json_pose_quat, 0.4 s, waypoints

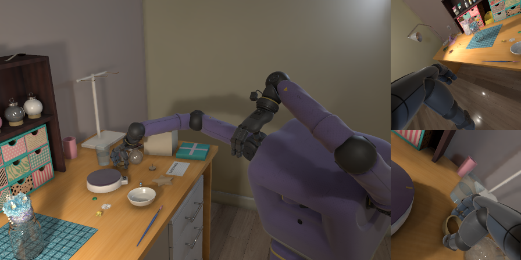R 532 -724 17, 0 1 -100, 18 -98 -1, 42, tips 17 11 105, 26 69 107, 7 69 107. L 472 -71 297, 0 0 -100, -100 0 0, 83, tips 17 11 104, 26 -92 107, 7 -92 107. Camera 1178 470 682, -63 -69 -36, -74 67 0
{"right": {"position": [0.532, -0.724, 0.017], "rotation": [0.006, -0.996, -0.090, 0.002], "gripper": 0.042, "thumb": [0.017, 0.011, 0.105], "index": [0.026, 0.069, 0.107], "middle": [0.007, 0.069, 0.107]}, "left": {"position": [0.472, -0.071, 0.297], "rotation": [0.000, -0.708, 0.706, 0.001], "gripper": 0.083, "thumb": [0.017, 0.011, 0.104], "index": [0.026, -0.092, 0.107], "middle": [0.007, -0.092, 0.107]}}

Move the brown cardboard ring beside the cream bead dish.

{"right": {"position": [0.532, -0.724, 0.016], "gripper": 0.041, "thumb": [0.017, 0.010, 0.105], "index": [0.026, 0.064, 0.106], "middle": [0.007, 0.070, 0.106]}}
